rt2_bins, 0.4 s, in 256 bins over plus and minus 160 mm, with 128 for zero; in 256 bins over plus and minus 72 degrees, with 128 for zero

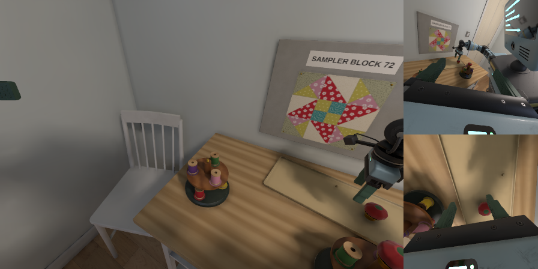R 422 -547 921, 4 3 -100, 64 -77 1, 70. L 374 163 1277, -5 -100 -7, -99 4 12, 110. Base. Camera 198 -19 1337, 81 -18 -55, -22 -98 0

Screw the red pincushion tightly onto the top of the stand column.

0 105 77 104 126 131 128 94 128 128 128 128 128 128 0 128 128 128
